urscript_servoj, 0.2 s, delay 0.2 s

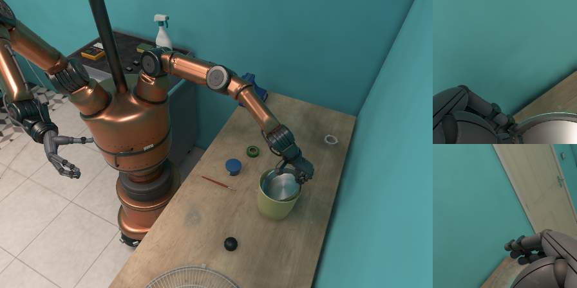R joints 0 12 -3 120 -58 -31 109, 542 -102 491, 35 90 -24, 92 -38 -7, 81, tips 13 -10 103, 18 89 104, 3 90 105, -11 90 102. L joints 35 66 25 37 105 -51 -120, 624 550 205, -2 -2 -100, -49 -87 3, 0, tips 13 -34 104, 18 -43 106, 4 -45 104, -11 -40 102. Torso joints 308. Camera 1104 76 1054, -65 21 -73, 31 95 0
servoj([0.0000, 0.2173, -0.0540, 2.1015, -1.0096, -0.5335, 1.8992]) # right
rq_move(0) # right
set_thumb([0.013, -0.010, 0.103]) # right
set_index([0.018, 0.089, 0.104]) # right
set_middle([0.003, 0.090, 0.105]) # right
set_ring([-0.011, 0.090, 0.102]) # right
servoj([0.6189, 1.1484, 0.4337, 0.6542, 1.8410, -0.8982, -2.0915]) # left
rq_move(255) # left
set_thumb([0.013, -0.034, 0.104]) # left
set_index([0.018, -0.043, 0.106]) # left
set_middle([0.004, -0.045, 0.104]) # left
set_ring([-0.011, -0.040, 0.102]) # left
set_torso([0.308])

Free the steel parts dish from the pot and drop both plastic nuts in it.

servoj([0.6040, 1.0974, 0.4939, 0.5971, 1.9024, -1.0112, -2.2046]) # left
set_thumb([0.017, -0.062, 0.089]) # left
set_index([0.016, -0.024, 0.096]) # left
set_middle([0.004, -0.039, 0.102]) # left
set_ring([-0.010, -0.038, 0.101]) # left
